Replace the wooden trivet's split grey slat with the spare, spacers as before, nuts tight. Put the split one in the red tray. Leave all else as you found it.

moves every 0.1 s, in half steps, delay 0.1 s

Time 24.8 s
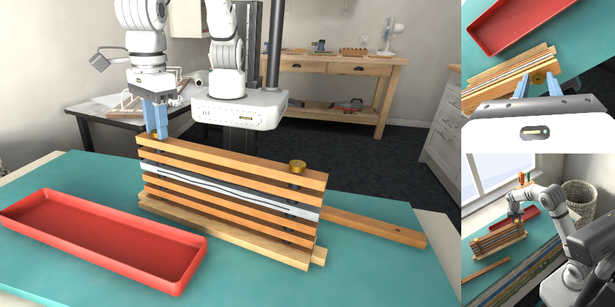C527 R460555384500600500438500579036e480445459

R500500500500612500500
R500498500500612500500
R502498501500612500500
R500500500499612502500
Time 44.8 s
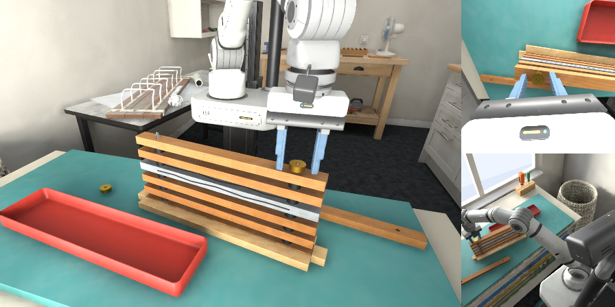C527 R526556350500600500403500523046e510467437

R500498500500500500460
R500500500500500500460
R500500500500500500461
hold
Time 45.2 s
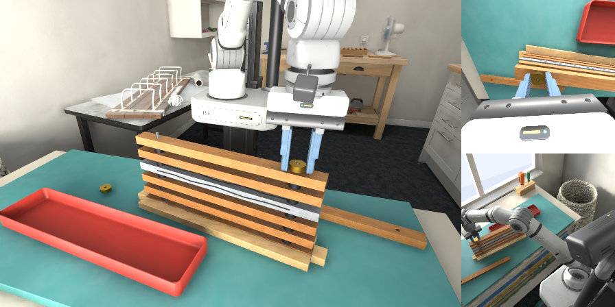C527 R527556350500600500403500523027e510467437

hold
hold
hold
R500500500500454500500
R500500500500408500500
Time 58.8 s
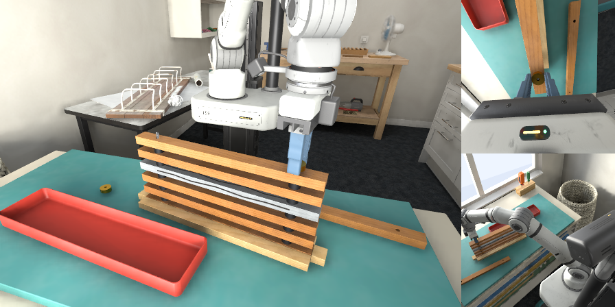C527 R526555350500600500541500591027e510467437

R500502500500386500500
R500502500502386501500
R500502500502386501500
R500502500502388501500
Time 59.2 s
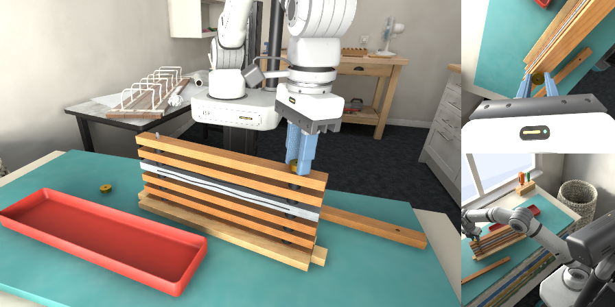C527 R526555350500600500460500591027e510467437

R500502500502388501500
R500502500502388501500
R500502500502386501500
R500502500502386501500
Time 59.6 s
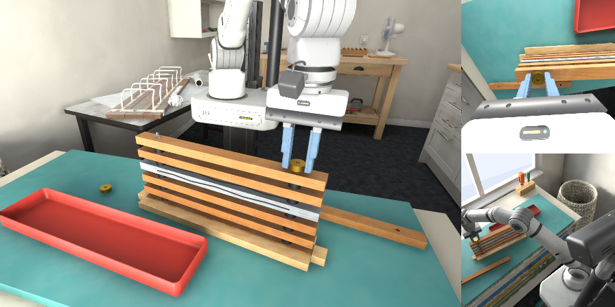C527 R527555350500600500405500532027e510467437

R500502500502388501500
R499502502500388500500
R499504502500386500500
R500504500500386500500
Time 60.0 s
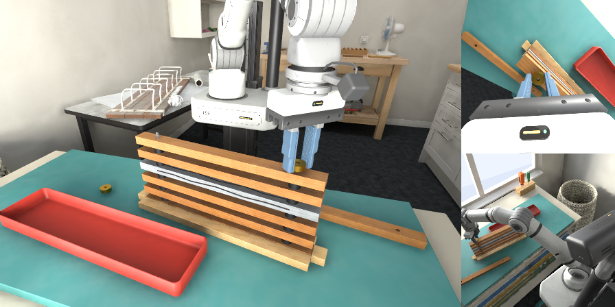C527 R527555350500600500413500451027e510467437

R500504500502388501500
R500504500502388501500
R499504502500388500500
R500504500500388500500
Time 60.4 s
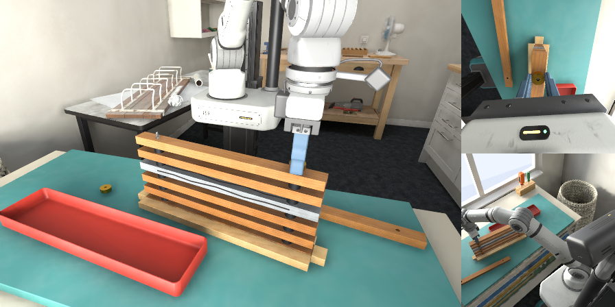C527 R527555350500600500489500401027e510467437

R500504500500386500500
R500504500500386500500
R500504500502388501500
R500504500502388501500
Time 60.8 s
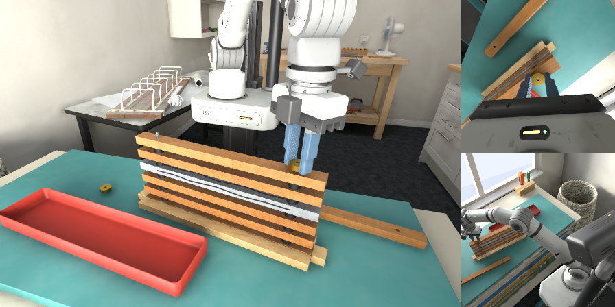C527 R527555350500600500558500419027e510467437

R500504500500388500500
R500504500500394500510
R500502500500432500500
hold
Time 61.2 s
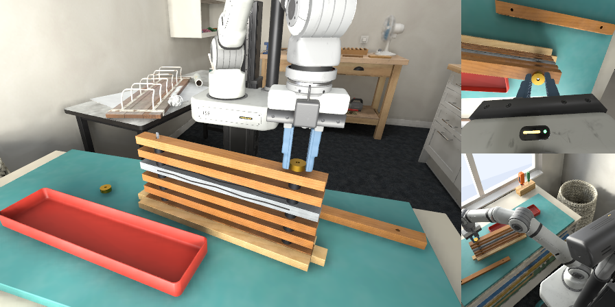C527 R527555350500600500599500486028e510467437

R500496500
R500496500500508500500
R500498500500546500500
R500500500500588500500
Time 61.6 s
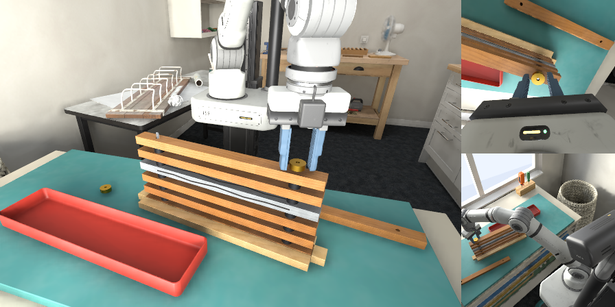C527 R527555350500600500600500491037e510467437

R500500500500610500500
R500500500500612500500
R499500502500612500500
R499500502500612500500
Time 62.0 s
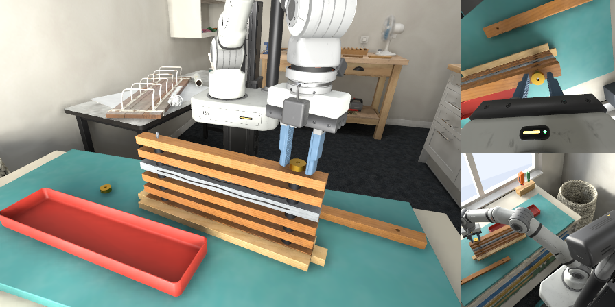C527 R527555350500600500571500430037e510467437

R500500500499614502500
R500500500499614502500
R502500501500612500500
R500498500500612500500
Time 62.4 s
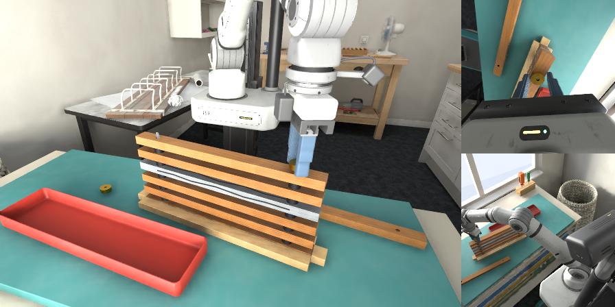C527 R527555350500600500485500401037e510467437

R500500500500612500500
R500500500500612500500
R499500502500612500500
R500498500500614500500
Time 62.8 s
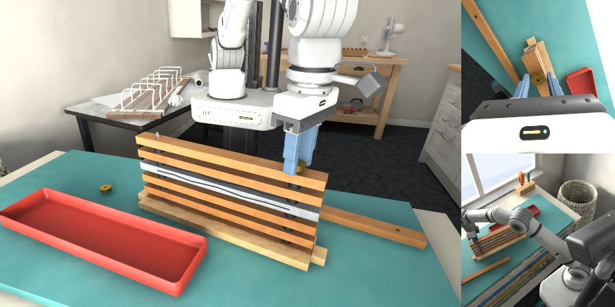C527 R527555350500600500417500444037e510467437

R500498500498614499500
R500500500498612499500
R499500502500612500500
R500500500500612500500
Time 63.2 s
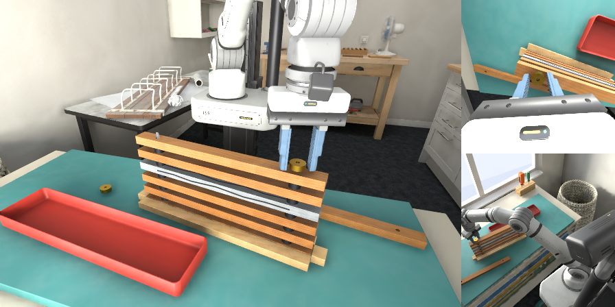C527 R526555350500600500403500524037e510467437

R502500501500612500500
R502500501500612500500
R500498500500614500500
R500500500500614500500
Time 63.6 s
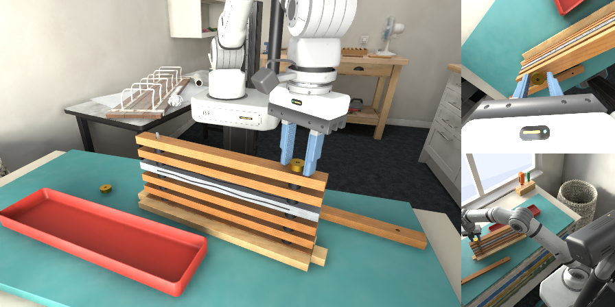C527 R527555350500600500444500583037e510467437

R500500500499612502500
R500500500499612502500
R500498500498612499500
R499498502498606499500
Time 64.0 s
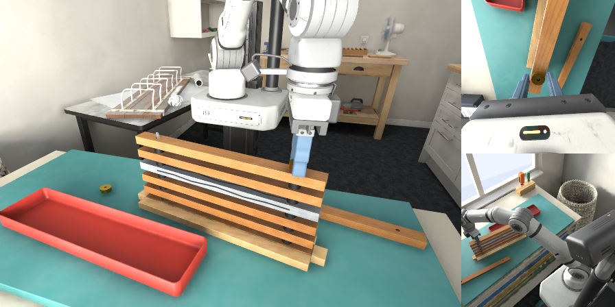C527 R527555350500600500534500594037e510467437

R499498502500566500500
R500500500500524500500
hold
R500500500500500500464
